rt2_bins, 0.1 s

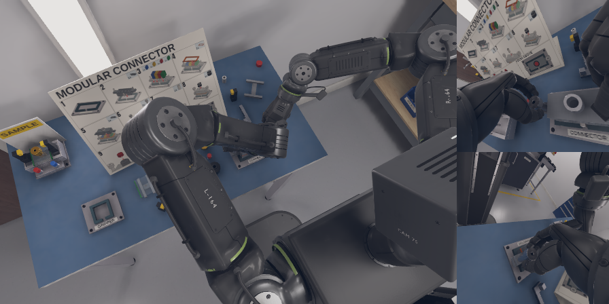R 403 -74 940, 0 -1 -100, -53 85 -1, 24, tips 13 21 105, 21 57 106, 5 58 105, -9 34 55, -18 32 50. L 406 60 939, -1 -1 -100, -85 -53 1, 26, tips 13 -20 104, 20 -58 105, 5 -59 105, -9 -34 55, -18 -33 50. Base. Camera 151 245 1711, 30 -19 -94, -44 -90 4

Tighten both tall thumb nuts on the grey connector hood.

0 128 128 128 128 127 135 202 128 128 128 128 128 128 128 128 128 128 128 128 128 128 128 128 128 128 128 128 135 192 128 128 128 128 130 128 128 130 128 128 128 128 128 128 128 128 128 128
